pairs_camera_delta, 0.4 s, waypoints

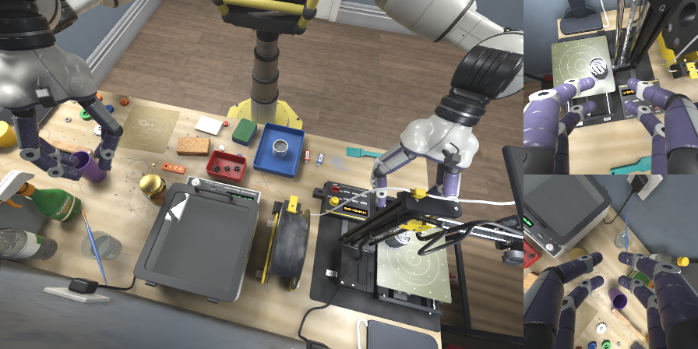R -402 -33 554, -3 78 63, -81 35 -48, 32, tips 29 -29 235, 29 29 235, -29 29 235, -29 -29 235. L 373 72 662, -22 82 53, -92 -36 18, 67, tips 29 47 234, 29 -47 234, -29 -47 234, -29 46 235. Camera 749, 3 -44 -90

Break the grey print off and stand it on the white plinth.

R: position x=-1 y=+0 z=+0 rotation rx=+0.0 ry=+0.0 rz=+0.0 grip=+48 thumb thumb_x=+0 thumb_y=-23 thumb_z=+0 index index_x=+0 index_y=+25 index_z=+0 middle middle_x=+0 middle_y=+24 middle_z=+0 ring ring_x=+0 ring_y=-24 ring_z=+0 | L: position x=+9 y=+45 z=-2 rotation rx=-0.1 ry=+0.0 rz=-0.2 grip=-1 index index_x=+0 index_y=+0 index_z=+0 middle middle_x=+0 middle_y=+0 middle_z=+0 ring ring_x=+0 ring_y=+0 ring_z=+0
